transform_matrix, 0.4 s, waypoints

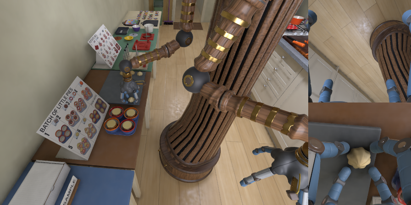R 471 -215 32, 0 0 -100, 91 41 0, 63, tips 0 -40 179, 41 0 179, 0 42 179, -41 0 179. L 110 590 223, 0 0 -100, 97 -25 0, 195, tips 0 110 179, 110 0 179, 0 -110 179, -110 0 179. Base. Camera 580 623 841, -23 -66 -72, -94 34 -1
right matrix: -0.414 0.910 -0.001 0.471 0.910 0.414 0.000 -0.215 0.001 -0.001 -1.000 0.032; gripper: 0.063; thumb: 0.000 -0.040 0.179; index: 0.041 0.000 0.179; middle: 0.000 0.042 0.179; ring: -0.041 0.000 0.179
left matrix: 0.251 0.968 0.003 0.110 0.968 -0.251 -0.001 0.590 0.000 0.003 -1.000 0.223; gripper: 0.195; thumb: 0.000 0.110 0.179; index: 0.110 0.000 0.179; middle: 0.000 -0.110 0.179; ring: -0.110 0.000 0.179
base: 0.000 0.000 0.000

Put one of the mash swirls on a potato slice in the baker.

right matrix: -0.414 0.910 -0.002 0.472 0.910 0.414 -0.001 -0.215 0.000 -0.002 -1.000 0.030; gripper: 0.050; thumb: 0.000 -0.033 0.179; index: 0.035 0.000 0.179; middle: 0.000 0.036 0.179; ring: -0.036 0.000 0.179
left matrix: 0.251 0.968 0.002 0.110 0.968 -0.251 0.001 0.589 0.001 0.002 -1.000 0.223
